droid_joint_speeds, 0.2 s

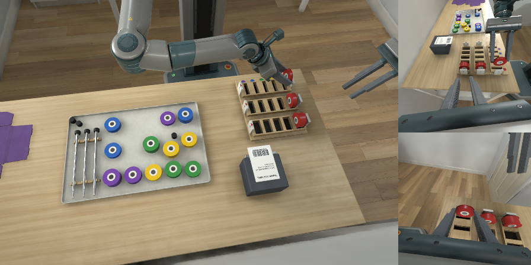R joints 77 19 -87 108 -104 46 3, 529 177 85, 4 73 -69, 100 -5 0, 54. L joints 93 57 -92 79 -51 71 -67, 682 314 166, 9 -66 -74, -99 -12 0, 28. Torso joints 654. Base. Camera 1021 -265 786, -42 10 -90, 20 98 2

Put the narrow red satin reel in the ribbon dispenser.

[-0.03, -0.01, -0.02, -0.03, -0.02, -0.03, -0.03, 0.66, 0.00, 0.00, 0.00, 0.00, 0.00, 0.00, 0.00, 0.78, 0.000, 0.000, 0.000, 0.00]
